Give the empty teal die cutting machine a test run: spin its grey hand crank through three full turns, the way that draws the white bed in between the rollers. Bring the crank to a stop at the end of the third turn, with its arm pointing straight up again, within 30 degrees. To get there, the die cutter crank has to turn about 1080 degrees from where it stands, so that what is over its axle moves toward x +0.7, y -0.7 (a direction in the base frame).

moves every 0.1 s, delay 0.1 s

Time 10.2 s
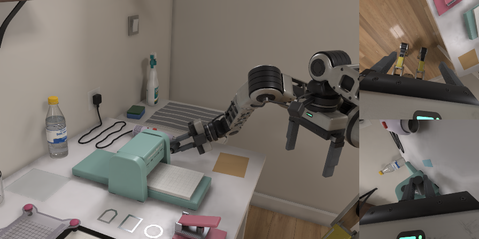C524 R500642512409542494542589483022e560566467 L575597417500600500463500593110e609558356

R503458498e523471492
R488460504e516477500
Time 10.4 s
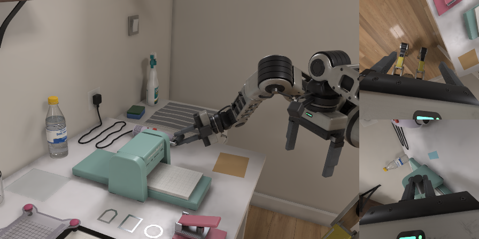C524 R503633511409542495542589483022e565559464 L575597417500600500463500593110e609558356

R474466510
R460478515
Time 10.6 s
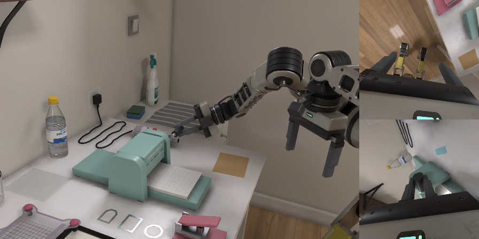C524 R501625512409542494542589483022e568554463 L575597417500600500463500593110e609558356

R452492518
R451508518
